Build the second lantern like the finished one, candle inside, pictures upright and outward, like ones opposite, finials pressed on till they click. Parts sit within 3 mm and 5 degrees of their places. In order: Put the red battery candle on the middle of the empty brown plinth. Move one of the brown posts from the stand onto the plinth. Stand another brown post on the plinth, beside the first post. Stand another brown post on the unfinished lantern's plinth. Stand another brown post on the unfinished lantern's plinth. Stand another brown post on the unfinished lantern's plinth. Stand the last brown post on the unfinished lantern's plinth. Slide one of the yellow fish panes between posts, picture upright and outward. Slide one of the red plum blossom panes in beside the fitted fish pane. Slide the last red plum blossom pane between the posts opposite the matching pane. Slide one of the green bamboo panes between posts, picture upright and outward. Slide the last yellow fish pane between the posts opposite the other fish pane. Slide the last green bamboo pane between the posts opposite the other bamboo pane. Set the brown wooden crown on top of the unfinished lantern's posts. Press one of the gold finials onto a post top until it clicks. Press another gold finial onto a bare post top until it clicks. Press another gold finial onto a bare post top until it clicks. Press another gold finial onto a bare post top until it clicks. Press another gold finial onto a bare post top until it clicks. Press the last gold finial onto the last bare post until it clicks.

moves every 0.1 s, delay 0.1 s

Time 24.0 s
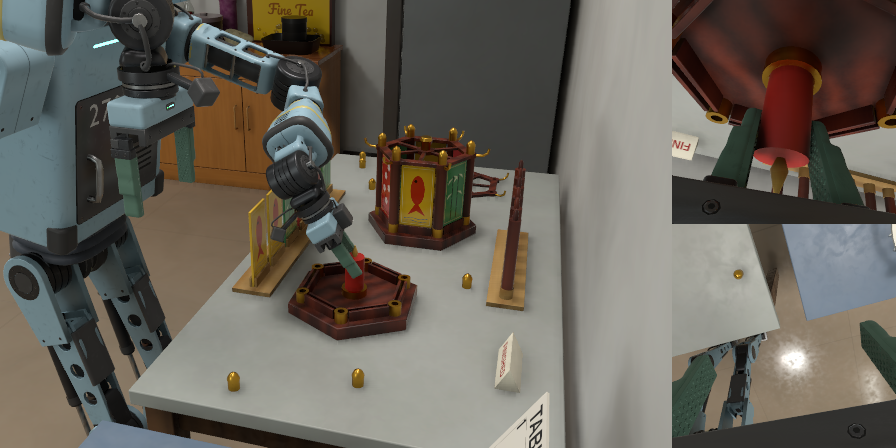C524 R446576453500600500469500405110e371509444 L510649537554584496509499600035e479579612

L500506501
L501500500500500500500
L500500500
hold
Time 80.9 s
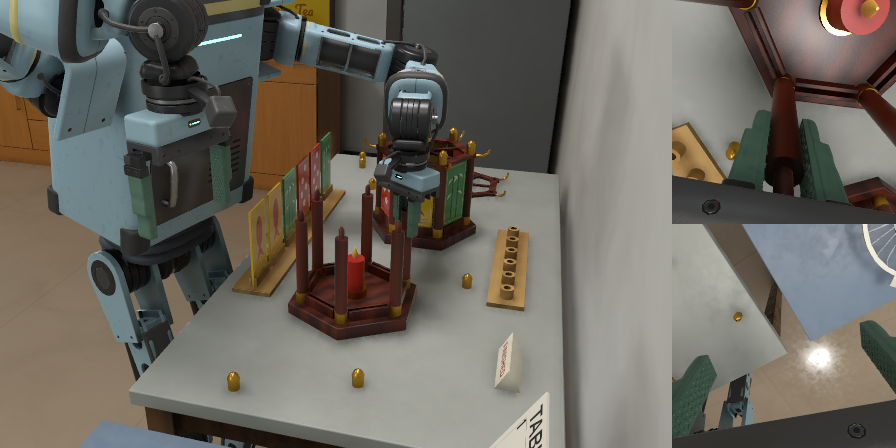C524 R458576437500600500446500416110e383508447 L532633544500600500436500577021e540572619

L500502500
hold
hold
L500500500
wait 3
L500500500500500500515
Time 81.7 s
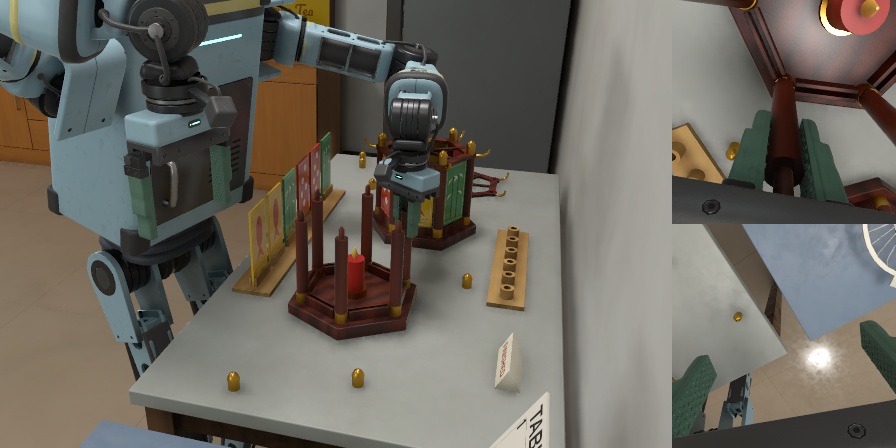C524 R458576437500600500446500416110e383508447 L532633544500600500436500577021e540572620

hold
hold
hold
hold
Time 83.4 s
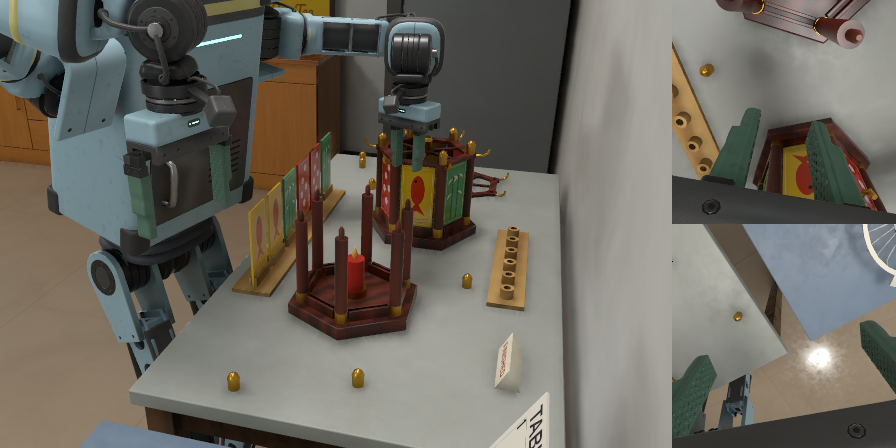C524 R458576437500600500446500416110e382509447 L534610568500600500425500566036e539560644

hold
B498497502
B494491505
B490485509
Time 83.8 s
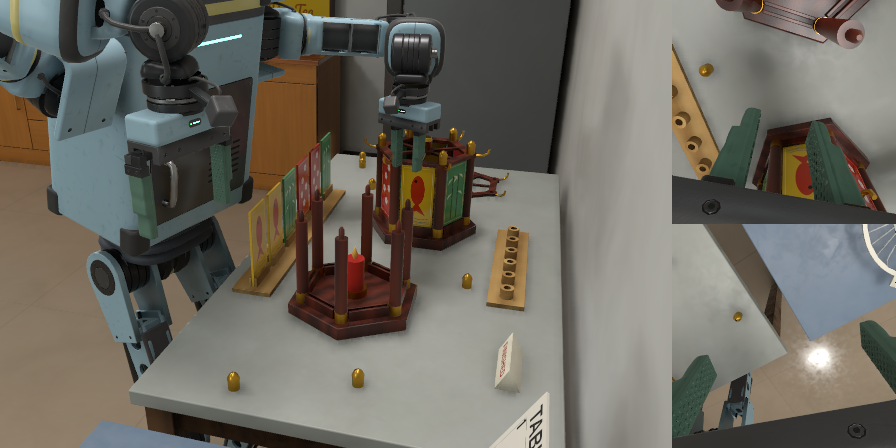C524 R458576437500600500447500415110e382508446 L534610568499600500425500566036e539560644

B486479512
B482473515
B480469517
B479467519
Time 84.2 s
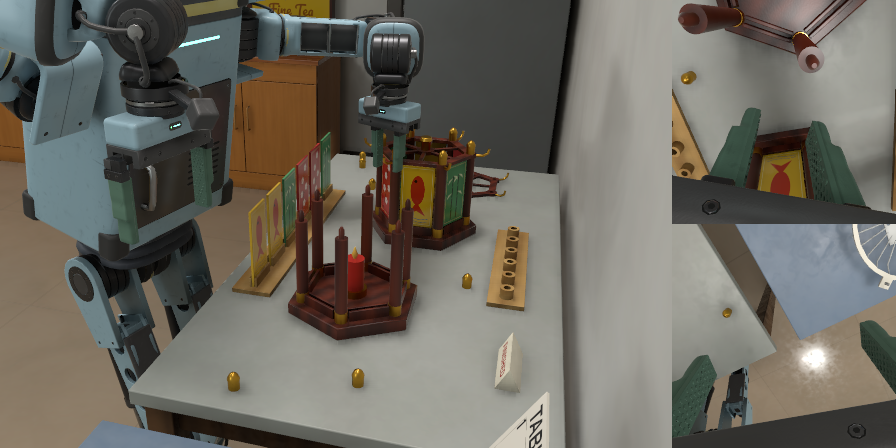C524 R452576433500600500450500413110e377508441 L523610567500600500422500563036e527560644

B478466520
B477465520
B477465519
B479467518
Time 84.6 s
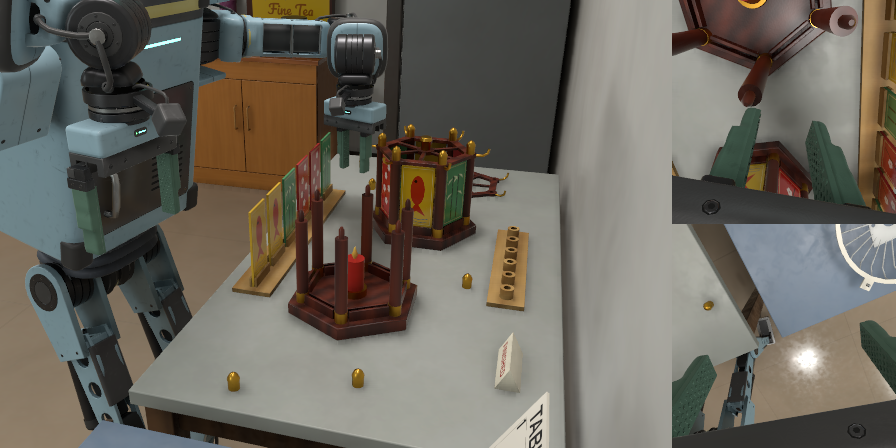C524 R444576427500600500455500411110e369508431 L506610566500600500419500558036e506560642

B481471517
B483475515
B486480512
B491485508
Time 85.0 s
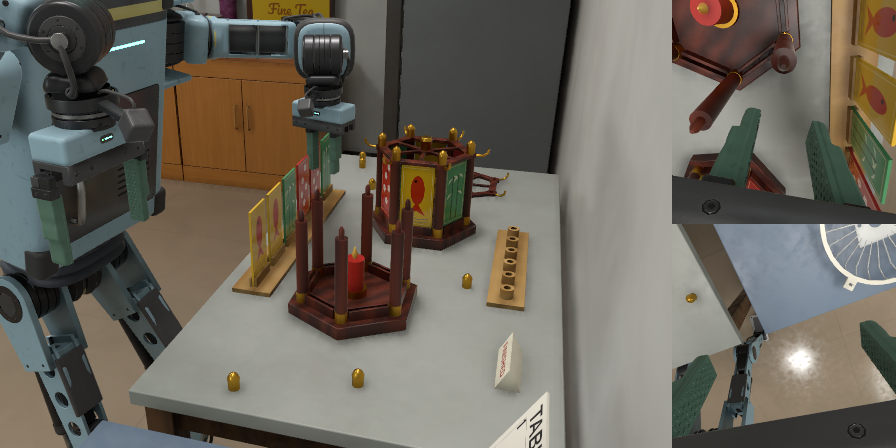C524 R437576422500600500460500408110e362509422 L493610563500600500416500554036e488560640

B495492505
B498496503
B498494504
B497487508
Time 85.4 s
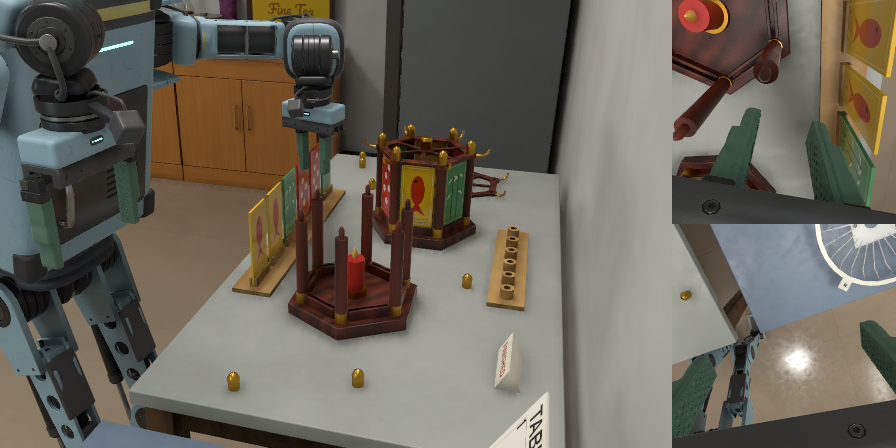C524 R436576421500600500461500408110e360509418 L490610563500600500415500553036e482560639

B495479514
B493473518
B492469520
B492468521
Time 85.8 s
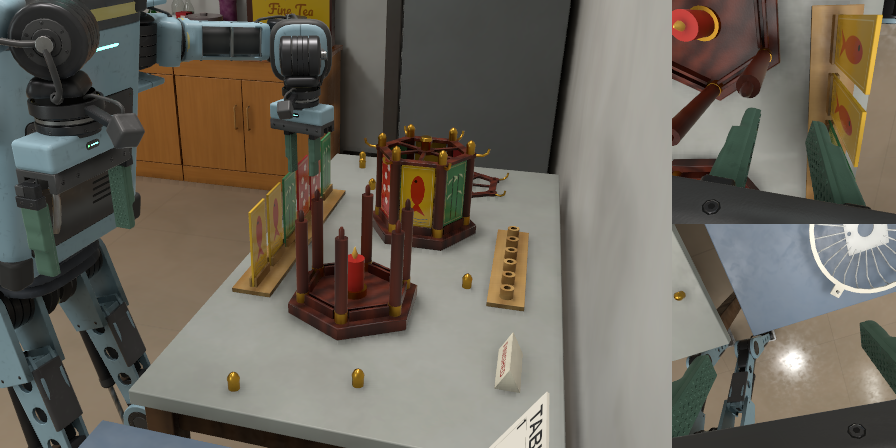C524 R435576414500600500466500406110e360508408 L482610559500600500413500549036e470560635

B493469521
B494472519
B495477515
B496485510
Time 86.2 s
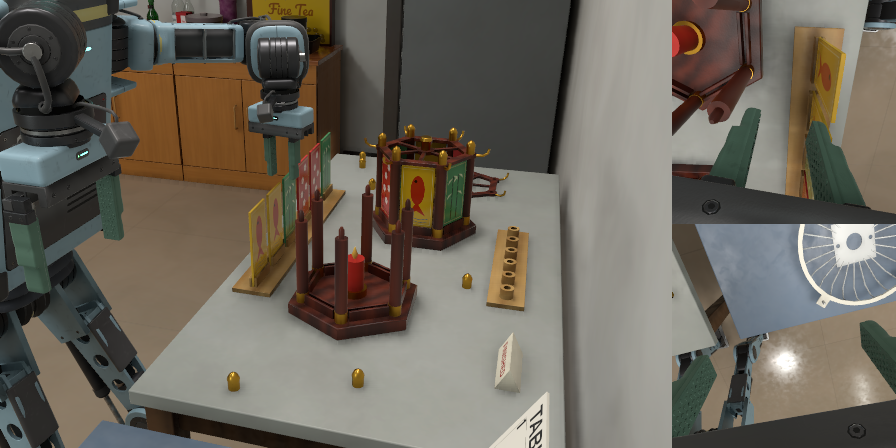C524 R436576408500600500471500404110e361508399 L474610555500600500410500544036e460560631

B498493505
hold
hold
hold
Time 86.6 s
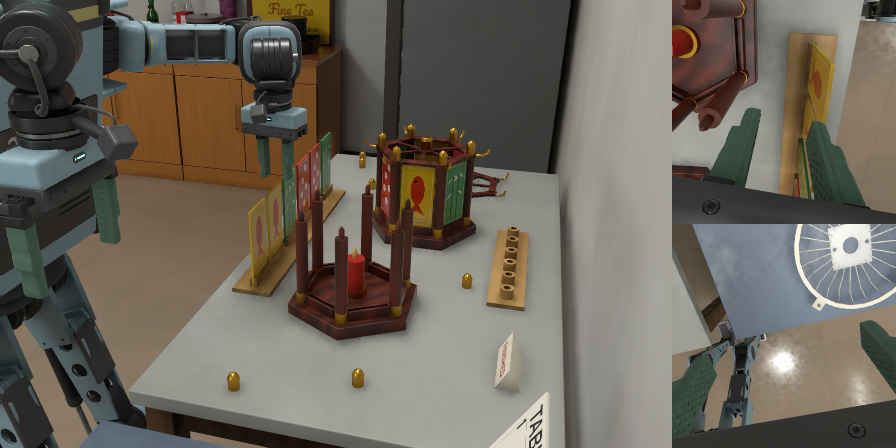C524 R436576407500600500472500404110e361509395 L472610554500600500410500543036e456560629

hold
hold
hold
hold
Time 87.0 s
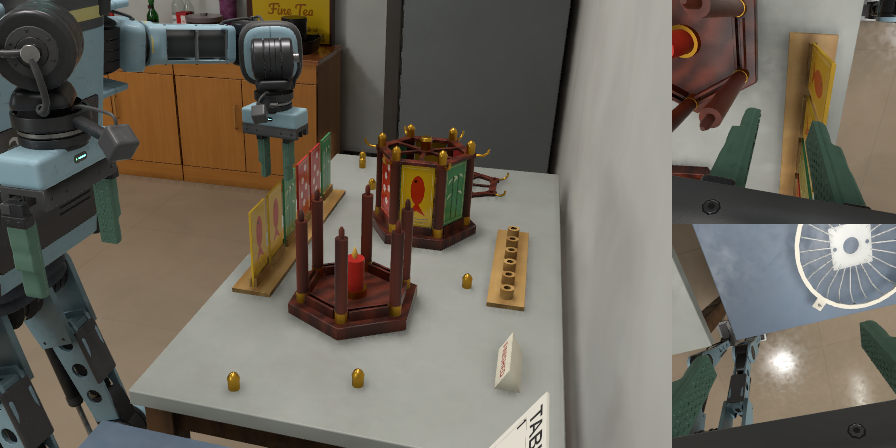C524 R436576407500600500472500404110e361508395 L472610554500600500410500543036e456560629

L497507515500497500494
L494514531500494500500
L491520544500492500500
L491521548500491500500
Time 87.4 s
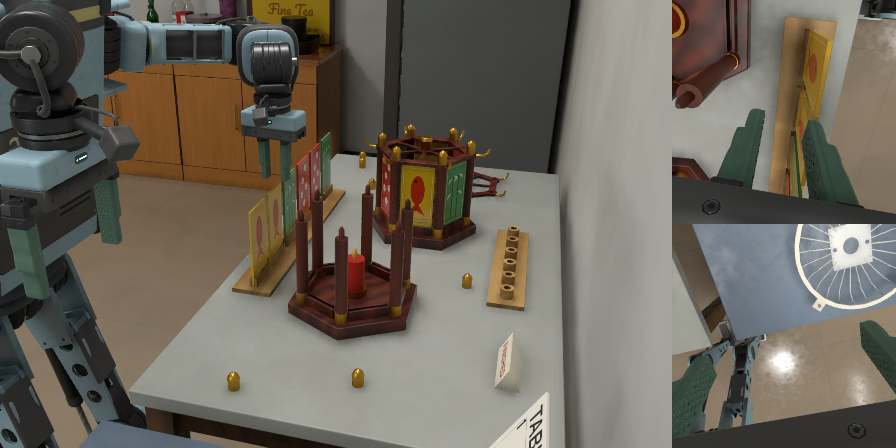C524 R436576407500600500472500404110e361509395 L470615565500600500407500536030e448562639

L492520541500492500500
L494516529500494500500
L497509515
hold
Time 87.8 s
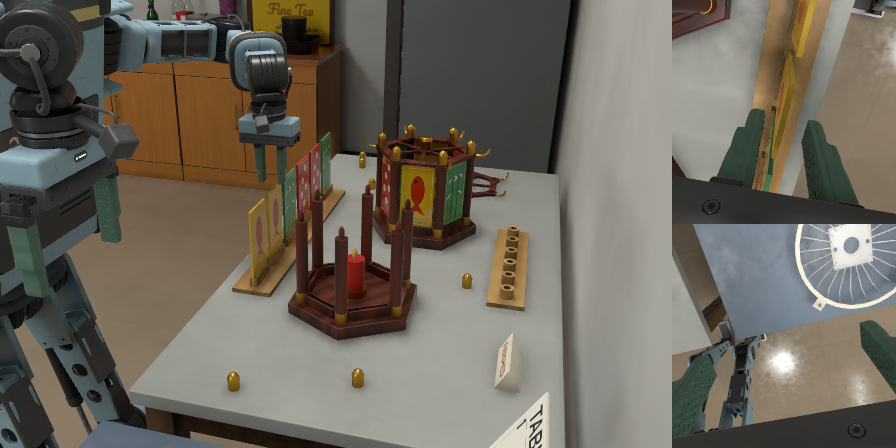C524 R436576407500600500472500404110e361509395 L467621579500600500404500527030e438562650

L500501500
hold
hold
hold
L500517500
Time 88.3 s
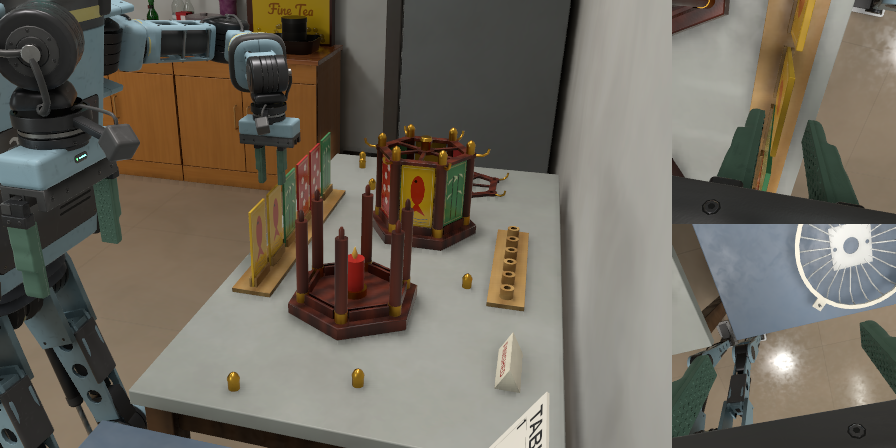C524 R436576407500600500472500404110e361509395 L467622579500600500404500527030e438562650

L500534500
L500536501
L501528500
L500515500
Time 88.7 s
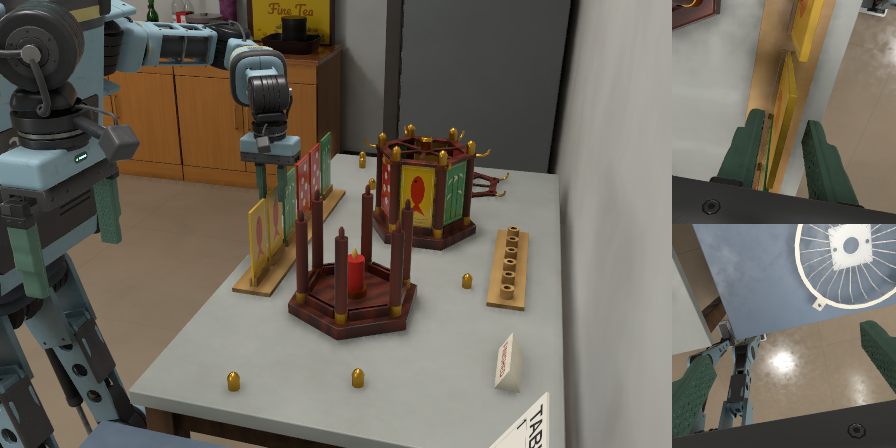C524 R436576407500600500472500404110e361509395 L467633579499600500404500527030e438566649

L500505500
hold
hold
L500500500500500500470
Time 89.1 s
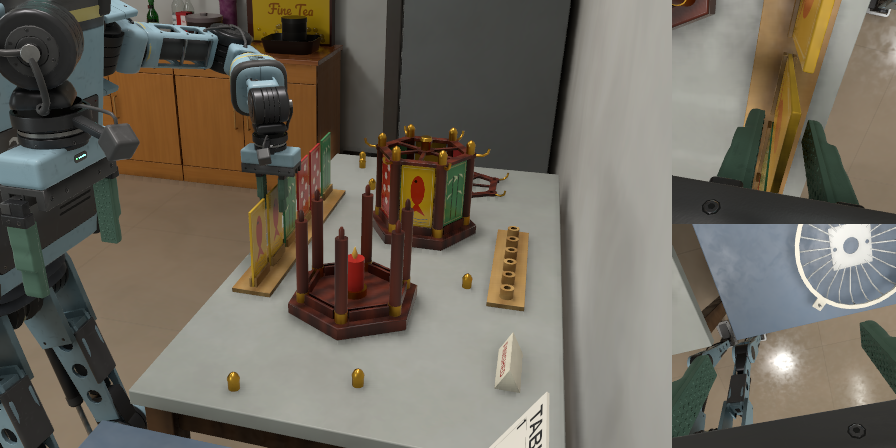C524 R436576407500600500472500404110e361508395 L467637579500600500404500527030e438567648

hold
hold
hold
hold
